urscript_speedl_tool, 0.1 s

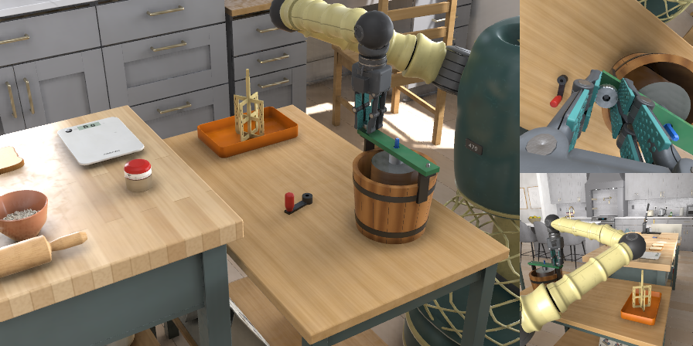R 246 771 1563, 0 100 1, 72 0 -70, 24. Camera 1010, -1 50 86, 100 2 0

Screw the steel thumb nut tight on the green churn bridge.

speedl(in_tool([0.001, -0.003, 0.004, -0.01, 0.01, 1.96]), a=5)
rq_move(220)
